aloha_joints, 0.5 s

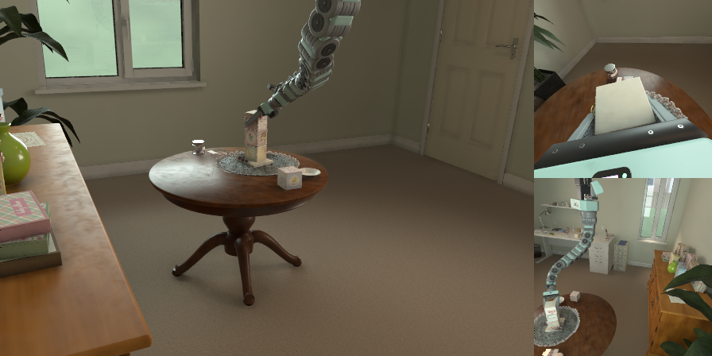R joints 35 13 18 8 -107 17 -67, 570 -556 726, 72 -24 -65, -32 -95 0, 81. Torso joints 341. Base. Camera -140 1611 1233, 27 -91 -33, -96 -29 3
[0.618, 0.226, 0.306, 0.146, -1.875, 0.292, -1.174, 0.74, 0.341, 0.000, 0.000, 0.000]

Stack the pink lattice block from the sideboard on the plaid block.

[0.616, 0.220, 0.312, 0.152, -1.870, 0.294, -1.161, 0.85, 0.341, 0.000, 0.000, 0.000]
